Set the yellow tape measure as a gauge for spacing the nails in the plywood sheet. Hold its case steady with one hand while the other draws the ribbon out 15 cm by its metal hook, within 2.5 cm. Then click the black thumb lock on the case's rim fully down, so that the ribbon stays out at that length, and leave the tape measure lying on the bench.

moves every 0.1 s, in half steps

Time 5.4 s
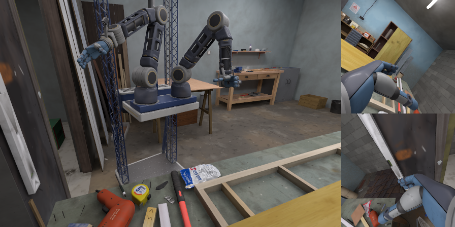C520 R425505414531540414407532482081t513490603i518589604m503590605r489590602e482451520 L561531430425496434434511574081t513510603i518411604m503411605r489410602e567462503

R498498501 L498498501
Lm500501500
Li498500500m500516499r500509501
Li496500500m500537488r500536496
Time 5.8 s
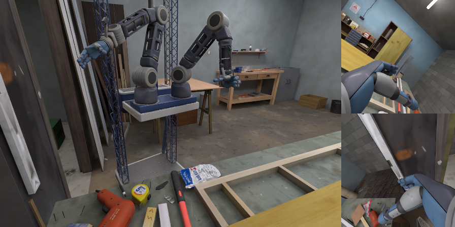C520 R425505414531540414407532482081t513490603i518589604m503590605r489590602e482451520 L561531430425496434434511574081t513510603i517411604m503420605r489415603e567462503

Li496500500m501547468r502554473
Li497500500m502536463r502544457
Lm501516473r502521462
Lm501504488r501504480
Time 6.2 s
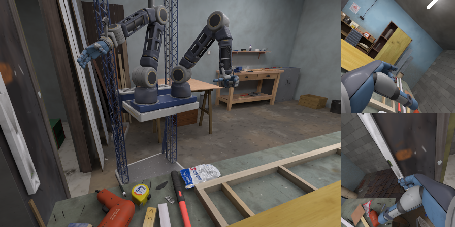C520 R425505414531540414407532482081t513490603i518589604m503590605r489590602e482451520 L561531430425496434434511574061t513510603i513411604m505463568r491467562e567462503

Lm500502494r501501493
Rt500501500i500499500m500499500r500499500 Lm500500496r500500496
R497502500t500505501i500495501m500495500r500495500 Lm500500497r500499497
R499504496500502497500t500504501i500494501
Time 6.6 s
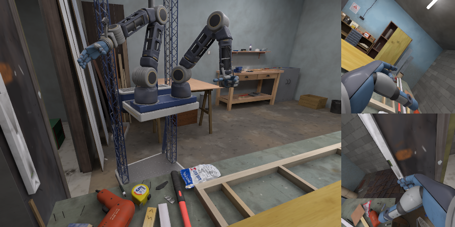C520 R425506413531540414407532482081t513493604i518586605m503587605r490587602e481450520 L561531430425496434434511574061t513511603i513411604m505463563r492466556e567462503

R501514482503506495500t500505501m500495500r500495500
R501526463507512492500t500507501i500497501m500499500
R505542439509518485500t500514502i500494501m500498500
R508554421511524481500t500499500i500500499
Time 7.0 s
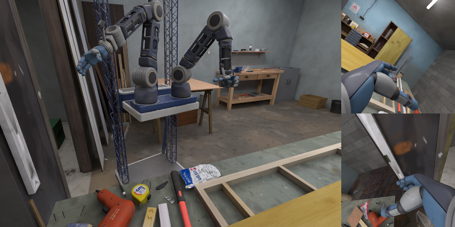C520 R426513403525542413409541494067t513502606i518580606m503584605r490583602e475447511 L561531430425496434434511574061t513511603i513411604m505463563r492466556e567462503

R515562411511530478500t500496499i500502499
R520566407510534477500
R527570409510536477500
R533572414510538474500
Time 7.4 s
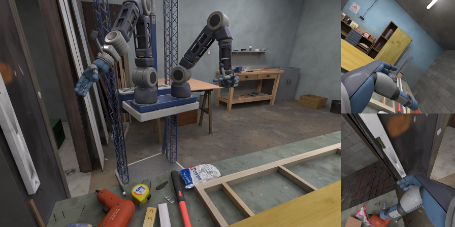C520 R431529382510546412420556520074t513496604i518583605m503583605r490583602e462444486 L561531430425496434434511574061t513511603i513411604m505463563r492466556e567462503

R540572419509540472500
R545572425510542471500e458534375
R547572434513544472500
R549572443515546470500 L500498503
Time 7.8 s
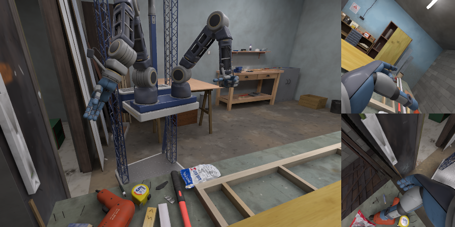C520 R440545366492554416445568549075t513496604i518583605m503583605r490583602e453451458 L561531430425496434434511574061t513511603i513411604m505463563r492466556e567462503

R555572450517546471500
R554572459517546471500
R555568466520544471500
R553564473523544471500
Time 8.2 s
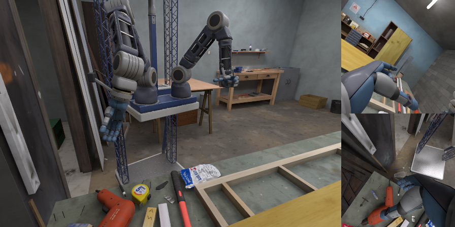C520 R452562358479569431482566572075t513496604i518583605m503583605r490583602e450464436 L561531430425496434434511574061t513511603i513411604m505463563r492466556e567462503

R552560479523544471500
R550556483526542471500e485576430
R547554485526540471500e469586433
R543552486529540472500e458598439
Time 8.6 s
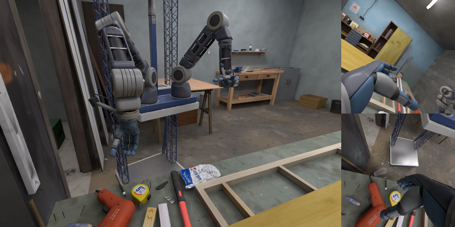C520 R463575354477586454520550584075t513496604i518583605m503583605r490583602e446481420 L561531430425496434434511574061t513511603i513411604m505463563r492466556e567462503

R541550487530542471500e456610443
R540548489530542471500e460616450
R535544490530540471500e466620458
R530542489531538472500e476622468
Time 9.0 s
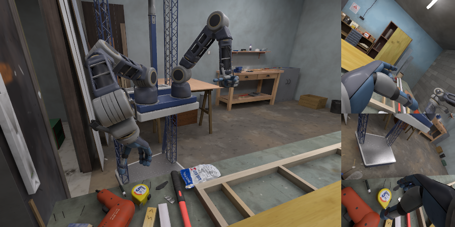C520 R472586352487598483555521581075t513496604i518583605m503583605r490583602e438506409 L561531430425496434434511574061t513511603i513411604m505463563r492466556e567462503

R522536492528532475500e486610476
R516528495522526480500e493588485
R507518497514518486500e498558491
R504510499507508492500e502532493
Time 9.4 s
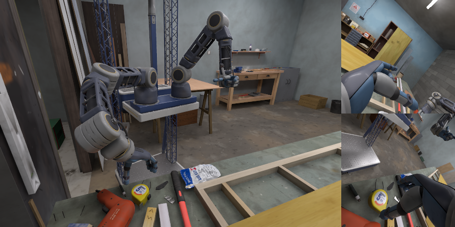C520 R475592351499600499570501572075t513496604i518583605m503583605r490583602e436525406 L561531430425496434434511574061t513511603i513411604m505463563r492466556e567462503

R503502500502504496500e500514497
Re500506497
R498498501500500500500
hold
hold
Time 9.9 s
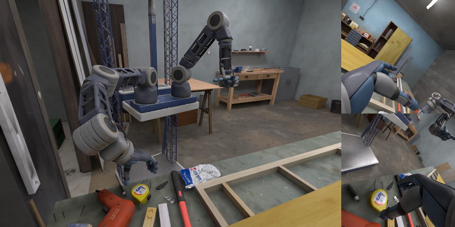C520 R476592351500600500570500571075t513496604i518583605m503583605r490583602e436527405 L561531430425496434434511574061t513511603i513411604m505463563r492466556e567462503

R500502503
R500510503
R500526500e500530500
R502544499e506546495
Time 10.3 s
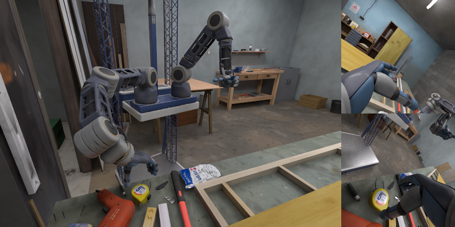C520 R476595351500600500570500571075t513496604i518583605m503583605r490583602e436530405 L561531430425496434434511574061t513511603i513411604m505463563r492466556e567462503

R500554500
R500552500
R498546501
R500538503
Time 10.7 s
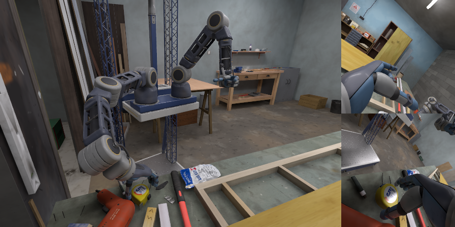C520 R476607351500600500570500571075t513496604i518583605m503583605r490583602e438538405 L561531430425496434434511574061t513511603i513411604m505463563r492466556e567462503

R500526503
R498514501
R498506501
hold
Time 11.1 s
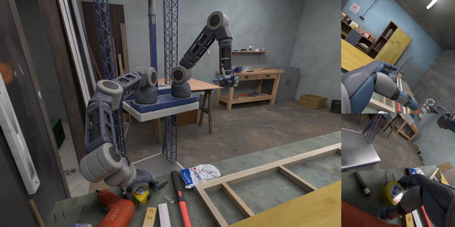C520 R476611351500600500570500571075t513496604i518583605m503583605r490583602e439541405 L561531430425496434434511574061t513511603i513411604m505463563r492466556e567462503

hold
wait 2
R500496503
R500494503
hold
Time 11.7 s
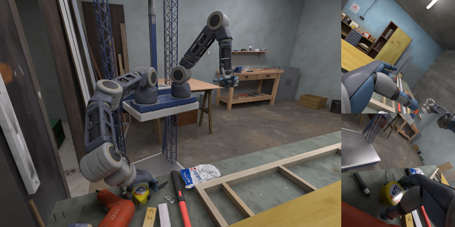C520 R476611351500600500570500571075t513496604i518583605m503583605r490583602e439541405 L561531430425496434434511574061t513511603i513411604m505463563r492466556e567462503

hold
Rt500502500i500498500m500499500r500499500
R500500503t500513500i500487500m500488500r500488500
R500502503
Rt500508500i500494500m500493500r500493500
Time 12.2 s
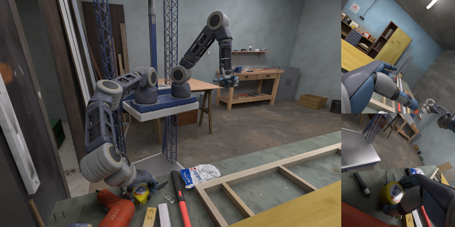C520 R476611351500600500570500571055t513506604i518573605m503573605r490573602e439541405 L561531430425496434434511574061t513511603i513411604m505463563r492466556e567462503

Rt500508500i500496500r500495500
R500498503t501521498i500488500m500497499
Rt502534493i499480498m500492499
Rt503534493i499479498 Lt500495501i500505501
R500494503t504534491i499475496m500489498r500496500 L497500500499502498500t500490499i499511497
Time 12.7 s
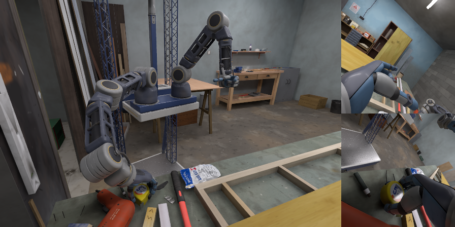C520 R476611351500600500570500571051t512510605i518574605m503571605r490570602e438541405 L561531430425496434434511574059t513510604i513413604m505463563r492466556e567462503

R500486503t503529493i499479497m500491498 L496504495500504497500t500489495i500513492
R500470503t503524495i499482498m500492499 L494510487502510493500t500487489i500513487
R501456502500498500500t502518497i500485499m501495499 L494516477503518487500t500488488i501510490
R504446505498494501500t502513499i500488500m501497500 L491520466503526482500t501488491i501510494
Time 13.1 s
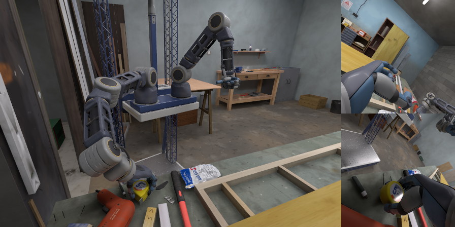C520 R476606351500600500570500571051t513509605i518573605m503571605r490566602e437537405 L560533427420501440441514580034t513493595i513431593m505463563r492466556e568464500

R510442510494488502500t501510499i500491500m501498500 L489526460506530479500t501489495i501510498
R519450521489478506500t500507500i499492500m500499500 L486528457505530478500t501491498i501512499
R528462529483466508500 L485528456505530478500t501489499i501511500
R533472535481458508500t501513499i499489499m500497500 L485528456505532478500i500505500
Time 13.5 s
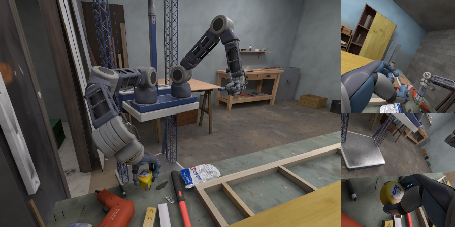C520 R480596355496600492557509582053t513507605i518573605m503571605r490566602e435527406 L557540418410517461463518591015t514481590i514444591m505463563r492466556e570469493

R536476538479454509500t502522497i499485499m500495500 L485528456505532478500i500504500
R537478540478452508500t503532493i500479497m500492499 L485530456507532477500t500498500i500501500
R538478541478452505500 L485528456507532477500t499502499i501507498m500500499r500500499
R537478540478454502500t502528494i499480497 L484528454505530478500t499502500i500501500m501500500
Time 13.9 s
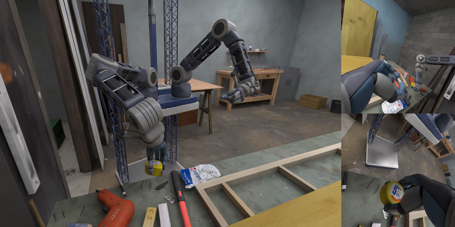C520 R488592362497597474524526594050t513509605i518573605m503570605r490566602e435516407 L554548408407534485491518598008t514476590i515447591m505464562r492466556e570475484

R537478540477452500500t501523496i499484499m501494499 L484528454505530478500t500498499i500504499m500500499
R534480539478452498500t501518497i499487499m501496499r500497499 L482530455505532478500t501489497i501508496m500500498r500500498
R534480539476452496500t501513499i500489500m501497500r500498500e493472511 L482528455506530479500t500499500i500501500m499500500r500500501
R533480538478454495500t500509500i500491500m500498500 L480528459505528481500t500500502i499496502m500500501r500500501
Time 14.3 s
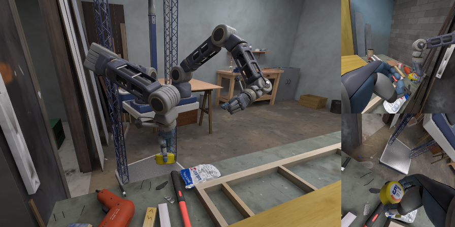C520 R497588370511590458490543590051t513508605i518573605m504571605r490565602e435507410 L550555399413549508517513598000t515471588i516454589m505464561r492466554e568483472

R533480538478454492500t500508500i499492500m500499500 L478526466503524482500t500503502
R533480538480452491500t500510499i499490499m500498499r500499500 L476524476503516487500
R532480536480452488500t501516498i499488499m500497499 L472520487502510493500
R532480536482452487500t502526495i500482498m500494499 L468520492
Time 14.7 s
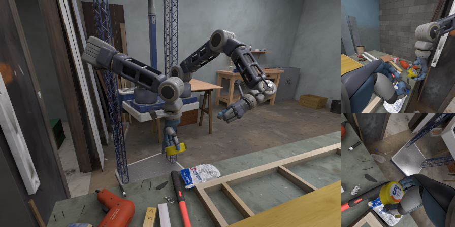C520 R505584378533581452464558573052t513508605i518573605m503571605r490565602e432502413 L545561393420557521531508595005t514474590i515448592m505464562r492466556e564489465

R532480536483452485500t502531494i500480498m500493499e478498510 L466518496
R530480535483454483500t502528495r500498499 L466518499
R531482532485454481500t501523496i499484499m501494499 L466518499
R527484527487460484500t501519497i499486499m501496499 L467518501
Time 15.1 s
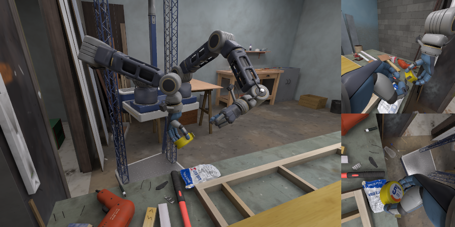C520 R513580385559570459449571549051t513509605i518573605m503570605r490565602e427502415 L538565392421557522531508595005t514474590i515448592m505464562r492466556e562490463

R520486522492468486500t501516498i499488499r500499500 L469516499
R513490516495478491500t500514499i499489500m500497500 L473514499
R506494508496488495500t500513499i499490500 L477512500
R503496503499496498500t500512499 L486506501
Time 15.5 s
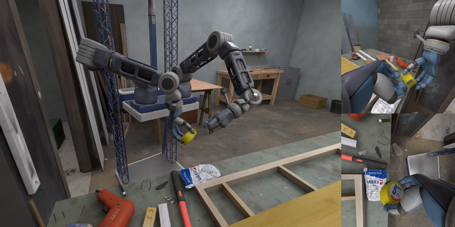C520 R516578388570564467447577536052t513508605i517574605m503571605r490565602e425503416 L532569392420557522531508595005t514474590i515448592m505464562r492466556e560491461

R500498503t501516498i500486499 L493502501
Rt501519497i500484498m501495499r500498500
Rt501521497i500483498
Rt501520497
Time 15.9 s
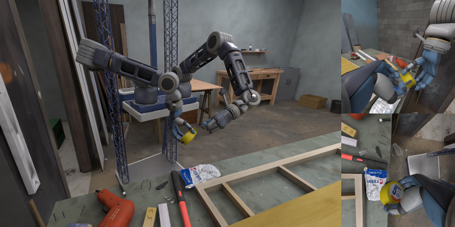C520 R517578388570564468447577536051t513508605i518573605m504570605r490565602e425503416 L531570391420557522531508595005t514474590i515448592m505464562r492466556e560491461

Rt501519497i499487499r500499500
Rt501518498m500496500
Rt501517498i499488500
Rt500516498 L498496504
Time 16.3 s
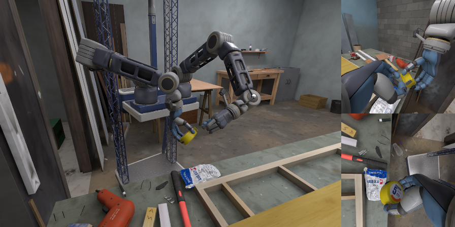C520 R517578388570564468447577536051t513509605i518573605m503571605r490565602e425503416 L531570392420557522531508595005t514474590i515448592m505464562r492466556e560491461

Rt500515498m500496499
Rt501516498i500486499
Rt501519497i500484498m500495499 L500498503
Rt501520497
